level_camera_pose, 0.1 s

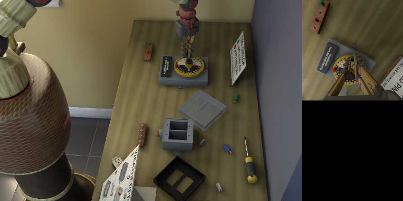R 101 1115 1285, -1 100 0, 91 0 41, 9. Base. Camera 2055, -4 74 67, 100 5 0
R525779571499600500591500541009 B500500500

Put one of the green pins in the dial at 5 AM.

R526780571500600500591500541026
